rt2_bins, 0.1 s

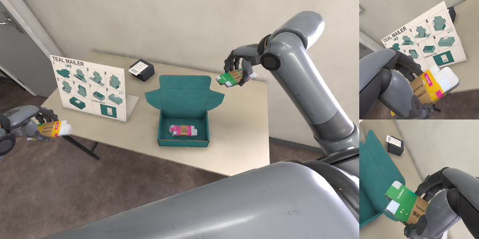R 461 -328 1192, -1 1 -100, 99 15 -1, 54, tips 17 11 124, 27 80 124, 6 81 124, -16 81 121. L 471 329 1124, 0 0 -100, -99 14 0, 54, tips 17 -12 123, 27 -83 125, 6 -82 124, -16 -82 121. Base. Head -17 59. Camera 116 -20 1581, 50 -15 -85, -29 -96 0

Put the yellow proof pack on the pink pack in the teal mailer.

0 128 128 128 128 128 128 151 128 128 128 128 128 128 128 128 128 128 128 128 128 128 128 128 128 128 152 128 128 128 128 129 128 128 128 128 128 128 128 128 128 117 128 128
